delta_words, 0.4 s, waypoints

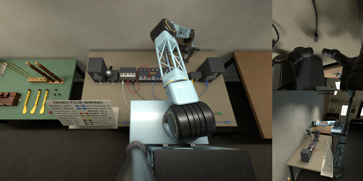R 540 1044 761, 37 90 -21, 64 -9 76, 23, tips 0 -24 159, 30 125 157, 0 22 160, -30 124 157. Base. Head 0 69. Camera 1105, 0 93 36, 100 0 0

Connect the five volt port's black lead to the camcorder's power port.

R right 2 down 59 near 1 cw 1 open 1t500500500i500499500m500500500r500500500 B500500500 E500499
